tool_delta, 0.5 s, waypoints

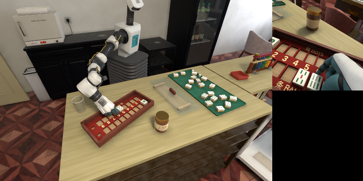R -144 579 580, 22 91 35, 70 10 -71, 23, tips 15 20 125, 15 73 125, 7 45 63, -10 43 56, -22 42 51. Base. Camera 611, -2 60 80, 100 3 0

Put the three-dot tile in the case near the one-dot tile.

R519501472500500499504t500497500i500503500m500500506r500498506l501498505 B500500500
